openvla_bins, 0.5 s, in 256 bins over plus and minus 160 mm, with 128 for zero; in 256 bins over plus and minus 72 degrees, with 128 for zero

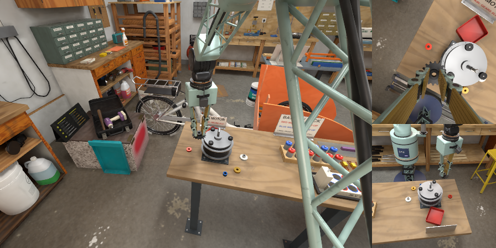R 65 31 824, 2 79 61, 98 -12 13, 25. Base. Camera 732, 0 -80 -60

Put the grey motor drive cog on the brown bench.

105 211 179 128 128 128 0 128 128 128
